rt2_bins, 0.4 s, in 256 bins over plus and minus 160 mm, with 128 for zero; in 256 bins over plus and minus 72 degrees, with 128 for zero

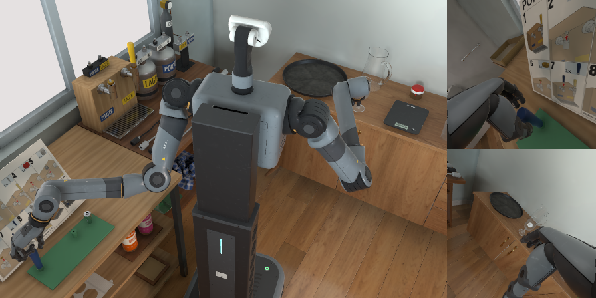R 512 -324 212, 0 0 -100, 100 0 0, 96, tips 17 -13 122, 29 106 123, 6 107 125, -18 107 121. L -441 572 118, 0 0 -100, 83 -56 0, 42, tips 17 -17 123, 26 -76 125, 6 -76 125, -13 -40 67. Base. Camera -1064 -322 1395, 69 24 -68, 32 -95 -1

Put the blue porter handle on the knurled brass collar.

0 128 128 128 128 128 128 0 128 128 128 128 128 128 128 128 128 128 128 128 128 128 128 128 128 128 172 128 124 129 127 132 128 128 133 128 128 128 128 128 128 128
